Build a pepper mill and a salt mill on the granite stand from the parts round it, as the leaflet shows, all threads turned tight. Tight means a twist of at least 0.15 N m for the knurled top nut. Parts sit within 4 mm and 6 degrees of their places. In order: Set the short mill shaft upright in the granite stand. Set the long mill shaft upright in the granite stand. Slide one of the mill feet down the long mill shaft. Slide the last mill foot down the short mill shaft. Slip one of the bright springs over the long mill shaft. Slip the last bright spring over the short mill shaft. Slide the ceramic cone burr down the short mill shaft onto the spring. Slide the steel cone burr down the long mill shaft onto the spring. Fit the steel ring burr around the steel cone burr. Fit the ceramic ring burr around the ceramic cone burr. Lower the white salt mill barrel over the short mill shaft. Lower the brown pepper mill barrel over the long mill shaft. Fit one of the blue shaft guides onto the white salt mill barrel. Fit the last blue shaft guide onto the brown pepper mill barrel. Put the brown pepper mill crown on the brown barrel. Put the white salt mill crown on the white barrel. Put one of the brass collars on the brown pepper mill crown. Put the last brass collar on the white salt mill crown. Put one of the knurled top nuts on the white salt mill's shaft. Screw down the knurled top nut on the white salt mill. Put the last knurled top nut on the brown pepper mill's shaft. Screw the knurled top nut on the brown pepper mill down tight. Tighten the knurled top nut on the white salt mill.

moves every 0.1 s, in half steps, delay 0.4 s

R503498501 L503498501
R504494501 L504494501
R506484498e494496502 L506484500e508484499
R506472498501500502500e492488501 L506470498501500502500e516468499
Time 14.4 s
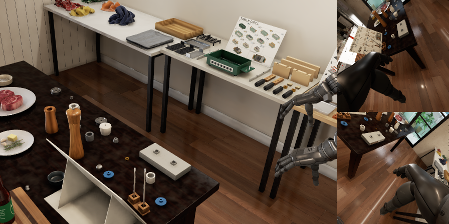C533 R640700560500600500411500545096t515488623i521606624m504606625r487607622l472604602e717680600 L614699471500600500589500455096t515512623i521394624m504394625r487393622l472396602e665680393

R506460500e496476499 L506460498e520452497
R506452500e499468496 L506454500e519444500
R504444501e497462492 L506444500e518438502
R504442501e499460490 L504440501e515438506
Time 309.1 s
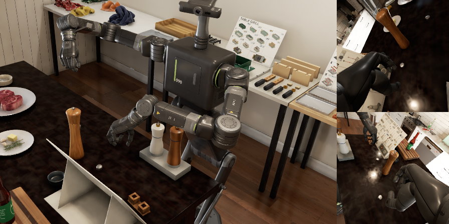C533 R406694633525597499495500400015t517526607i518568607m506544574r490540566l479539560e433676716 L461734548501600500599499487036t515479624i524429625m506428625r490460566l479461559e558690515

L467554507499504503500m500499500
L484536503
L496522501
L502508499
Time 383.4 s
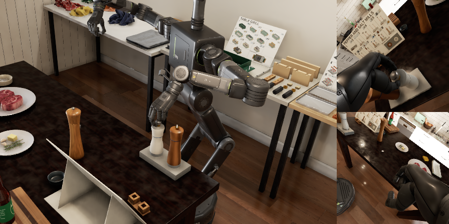C533 R415693747523597489458500409015t517526607i518568607m506544574r490540566l479539560e471676814 L501719573500600500573500569023t515472625i524434625m507435626r490460566l479461560e596676569

Lt500490497i499503499m499504498r500500499l500500499
Lt501485496i499504498m499506497r500500497l501500497
Lt501487497i499506499
Li499506498m500507498r500500497l501499497
L500498500500518500500t501489497r500500497l501499497
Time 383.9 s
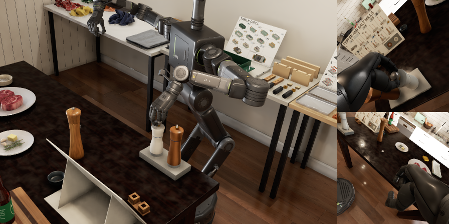C533 R415693747523597489458500409015t517526607i518568607m506544574r490540566l479539560e471676814 L501719573500600500573500569020t515472625i524437625m507436626r490460566l479461560e596676569

L500500500502554499500r500500497
L500500500502582499500r500500497l500500498
L502500499500592500500t500487496i499507498m500506497r500500497l500500498
L499500498501592502500t500485495m500507497l500500498
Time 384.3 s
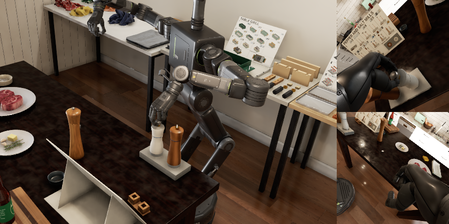C533 R415693747523597489458500409015t517526607i518568607m506544574r490540566l479539560e471676814 L501719573500600500573500568018t515470624i524437625m506437625r490460563l479460556e596676569

L499500498501594502500t500483495i499508498m500508497r500499498l500499498
L497500499501592502500
L499500498500596500500t500484495r499499498
L499500498500602500500r499499499l500499499
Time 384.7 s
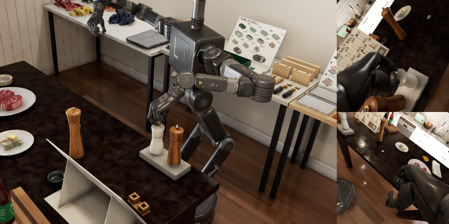C533 R415693747523597489458500409015t517526607i518568607m506544574r490540566l479539560e471676814 L501719573501600500599499512017t516470624i524437625m506438625r490460559l479460553e603673573

L499500498500608500500
L498500501500610500500
L498500501500610500500r500498499e403526472
L500500500500610500500
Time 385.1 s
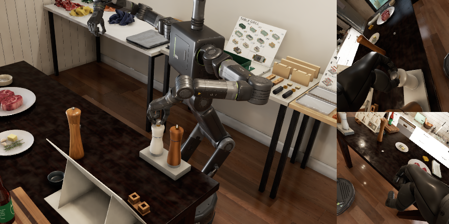C533 R415693747523597489458500409015t517526607i518568607m506544574r490540566l479539560e471676814 L501719573501600500590499456017t516469624i524437625m506438625r490459557l479459551e599675571

L499498498500586500500
L500500500499546498500
hold
Lt499487496m500507497
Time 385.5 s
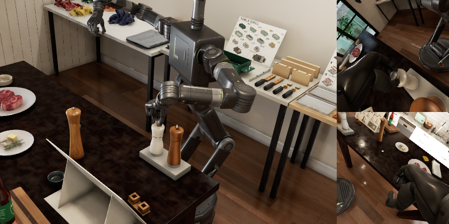C533 R415693747523597489458500409015t517526607i518568607m506544574r490540566l479539560e471676814 L501719573499600500535500406017t516469624i524437625m506438625r490457556l478458551e582681565

Lt498489497i499506498m500506498
Lt499492498i499505499m500504499
Lt500497499i500501499m500502499
Lt501500500i500499500m500499500
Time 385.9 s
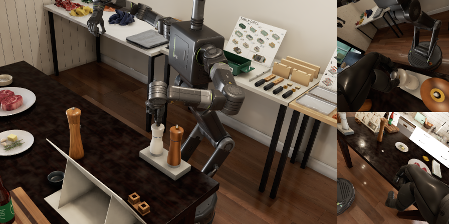C533 R415694747523597489458500409015t517526607i518568607m506544574r490540566l479539560e471676814 L501719573500600500506500400017t516469624i524437625m506438625r490457556l478458551e572683563

Lt501501500i500498500
Lt500501500i500498500m500498500
Lt500502500i500497500m500498500
Lt500505500i500495500m500494500r500501501l500501501
Lr500501502
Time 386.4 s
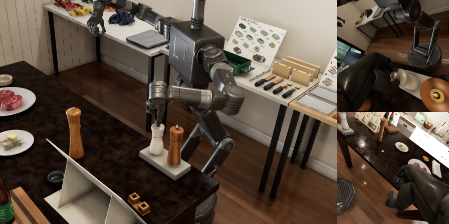C533 R415693747523597489458500409015t517526607i518568607m506544574r490540566l479539560e471676814 L501719573500600500506500400022t516472625i524435625m506435626r490457556l478458551e572683563

Lt499503500r500502506l500501504
Lr500501504l500501504
Lr500501507l501501506
L500496500r500501505
L500496500500494500500r500501503l501501504
L500496500500460500500r500500501
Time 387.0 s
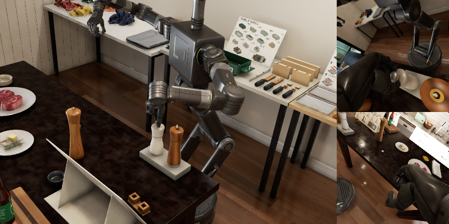C533 R415693747523597489458500409015t517526607i518568607m506544574r490540566l479539560e471676814 L501719573500600500506500400031t516476625i524430625m506430626r490458558l478459552e572683563

L503498501500420500500r500500501
L504498501500396500500
L504498501500392500500
L503498501501390502500
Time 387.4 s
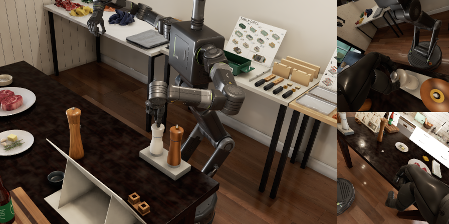C533 R415693747523597489458500409015t517526607i518568607m506544574r490540566l479539560e471676814 L501719573500600500507500400032t515477625i524430625m506430626r490460565l479461559e572683563

L498498501499392503500
L498500501501396502500
L498498501501402502500e546484522
L498498501501406502500
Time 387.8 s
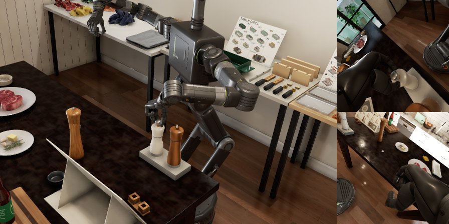C533 R415693747523597489458500409015t517526607i518568607m506544574r490540566l479539560e471676814 L501719573501600500572499430032t515477625i524430625m506430626r490460566l479461560e592677568

L498498501500410500500
L498500501500410500500
L498500501500406500500
L497498499498412501500
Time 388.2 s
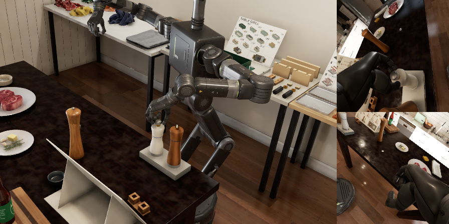C533 R415693747523597489458500409015t517526607i518568607m506544574r490540566l479539560e471676814 L501719573501600500599499486032t515477625i524430625m506430626r490460566l479461560e601673572

L497498497498442501500
hold
hold
Lt500496500i499503500m500504500
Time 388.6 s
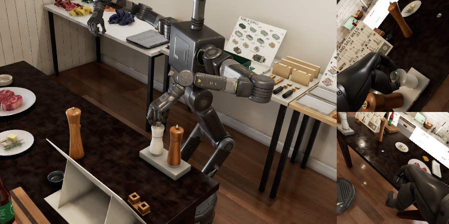C533 R415693747523597489458500409015t517526607i518568607m506544574r490540566l479539560e471676814 L501719573500600500584500555032t515477625i524430625m506430626r490460566l479461560e598675571

L502500499500500500500t500494500i499505500m500506500
Li500505500m500506500
Lt500495500i500505500m500506500
Lt500495500i500505500m500503500
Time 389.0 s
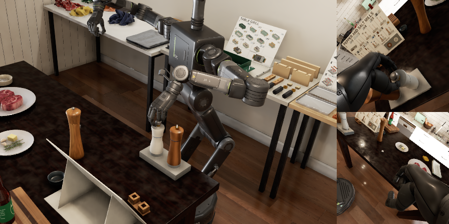C533 R415693747523597489458500409015t517526607i518568607m506544574r490540566l479539560e471676814 L501719573500600500573500568032t515477625i524430625m506430626r490460566l479461560e596676569

Lt500500499i500505500m500501499
Lt500497499i500501500m500503499
Lt501490498i499503499m500506498r500500499l500500499
Lt501483496i499505498m500508497r500500497l500500497
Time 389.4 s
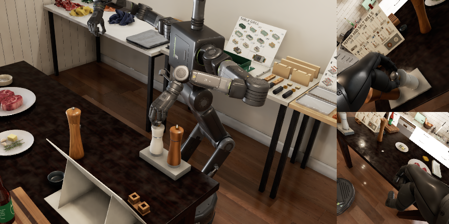C533 R415693747523597489458500409015t517526607i518568607m506544574r490540566l479539560e471676814 L501719573500600500573501568020t515472625i524436625m506436626r490460566l479461560e596676569

Lt501483495i499506497m500509496l501500497
Li499507497r500500497
Lt501484495i499507498r500500497l501499497
L498498501500508500500m499510496
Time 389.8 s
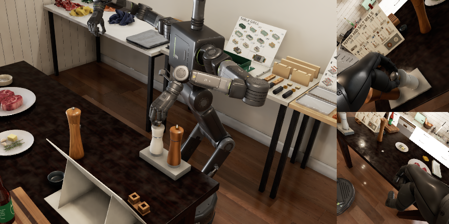C533 R415693747523597489458500409015t517526607i518568607m506544574r490540566l479539560e471676814 L501719573500600500573501568018t515471625i524438626m506437626r490460566l479461559e596676569

L500498500502538499500r500500497l500500498
L500500500502570499500t501483495r500500497l500500498
L501500497500588500500l500500498
L502500499501590502500i498508497r500499498l500499498
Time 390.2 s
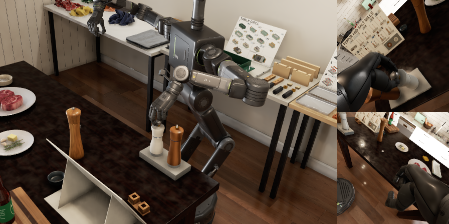C533 R415693747523597489458500409015t517526607i518568607m506544574r490540566l479539560e471676814 L501719573500600500574500567017t515470624i524438625m506437626r490460561l479460555e596676570

L501500497501592502500
L499500498501592502500
L497500499500590500500t500482494i499507498r499499499l500499499
L497498499500584500500
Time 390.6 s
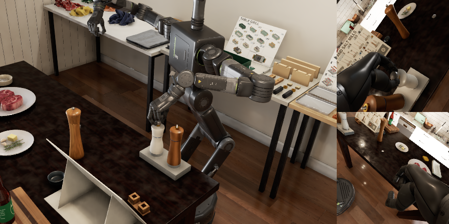C533 R415693747523597489458500409015t517526607i518568607m506544574r490540566l479539560e471676814 L501719573501600500598499519017t516470624i524438625m505437625r490460558l479460552e603672573

L497498499501554502500
Lr500499499
L501498502500504500500
hold
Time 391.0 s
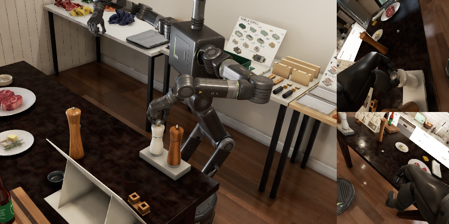C533 R415693747523597489458500409015t517526607i518568607m506544574r490540566l479539560e471676814 L501719573500600500591500459017t516469624i524438625m505437625r490459557l478459551e598675570

L500498500
L499500498500522500500t499483494r500499499l500499500
L499500498499564498500
L499500498500598500500
